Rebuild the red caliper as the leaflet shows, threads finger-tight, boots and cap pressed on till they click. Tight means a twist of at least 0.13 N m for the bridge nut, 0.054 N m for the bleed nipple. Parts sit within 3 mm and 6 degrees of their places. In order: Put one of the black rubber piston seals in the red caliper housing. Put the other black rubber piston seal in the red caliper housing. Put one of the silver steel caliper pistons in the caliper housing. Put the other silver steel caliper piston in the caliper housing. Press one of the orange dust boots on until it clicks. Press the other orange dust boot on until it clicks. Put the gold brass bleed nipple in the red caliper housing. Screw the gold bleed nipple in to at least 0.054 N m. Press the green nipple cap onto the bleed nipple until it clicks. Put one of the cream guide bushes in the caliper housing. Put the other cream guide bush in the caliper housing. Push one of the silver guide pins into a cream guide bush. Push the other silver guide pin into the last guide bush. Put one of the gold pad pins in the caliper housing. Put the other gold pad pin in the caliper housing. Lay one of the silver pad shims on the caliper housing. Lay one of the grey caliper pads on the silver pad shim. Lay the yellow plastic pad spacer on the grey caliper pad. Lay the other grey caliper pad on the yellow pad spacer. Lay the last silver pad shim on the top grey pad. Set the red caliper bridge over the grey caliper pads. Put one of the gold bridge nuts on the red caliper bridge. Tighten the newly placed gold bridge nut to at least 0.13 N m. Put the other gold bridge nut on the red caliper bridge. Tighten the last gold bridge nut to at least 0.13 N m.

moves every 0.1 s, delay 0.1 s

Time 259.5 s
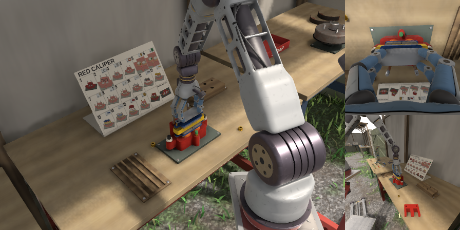C538 R504696507500600500424500435056t519457647i518530645m482546647r482444647e526558453

Ri500520505m500462494
Rt499500500i500524505m500459493
Ri500518503m500457492
Ri500509500m500456491
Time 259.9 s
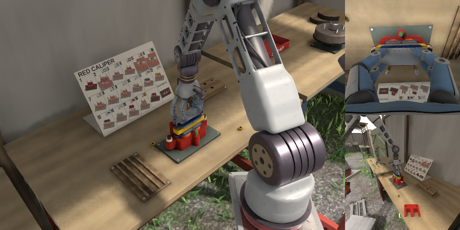C538 R504695507499600500424499435060t519457647i518533646m482552647r482450647e527557453

Ri500504500m500455491
Rm500454491
Ri500501500m500453491
Rm500452490
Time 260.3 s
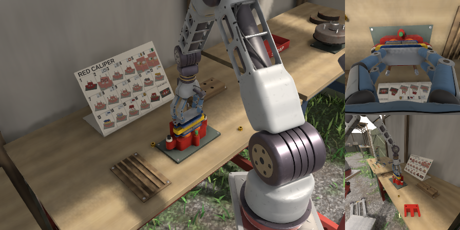C538 R504695507499600500424499435069t518457647i518542647m482552647r482450647e527557453

hold
hold
hold
hold
